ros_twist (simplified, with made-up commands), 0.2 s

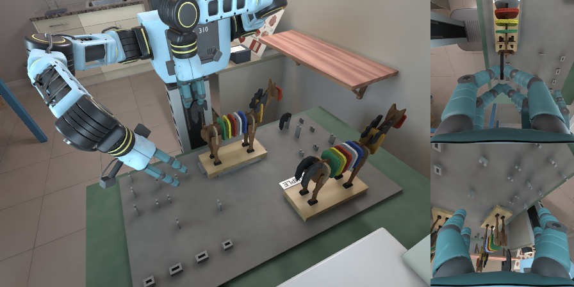R 519 -261 1015, -24 36 -90, -84 -55 0, 112, tips 18 -67 131, 19 66 131, -19 66 131, -19 -67 131. L 404 -118 1091, -5 1 -100, 100 -4 -5, 0, tips 19 7 130, 19 -8 130, -19 -4 130, -19 5 130. Base. Camera 922 -252 1419, -69 25 -68, 40 91 -7

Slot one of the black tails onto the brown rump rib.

right_twist: {linear: {x: -0.002, y: -0.001, z: 0.001}, angular: {x: 0.00, y: 0.00, z: 0.00}}
right_gripper: {position: 0.112}
right_thumb: {thumb_x: 0.000, thumb_y: 0.000, thumb_z: 0.000}
right_index: {index_x: 0.000, index_y: 0.000, index_z: 0.000}
right_middle: {middle_x: 0.000, middle_y: 0.000, middle_z: 0.000}
right_ring: {ring_x: 0.000, ring_y: 0.000, ring_z: 0.000}
left_twist: {linear: {x: 0.000, y: -0.003, z: -0.002}, angular: {x: 0.00, y: 0.00, z: 0.00}}
left_gripper: {position: 0.000}
left_thumb: {thumb_x: 0.000, thumb_y: 0.000, thumb_z: 0.000}
left_index: {index_x: 0.000, index_y: 0.000, index_z: 0.000}
left_middle: {middle_x: 0.000, middle_y: 0.000, middle_z: 0.000}
left_ring: {ring_x: 0.000, ring_y: 0.000, ring_z: 0.000}
cmd_vel: {linear: {x: 0.000, y: 0.000}, angular: {z: 0.00}}
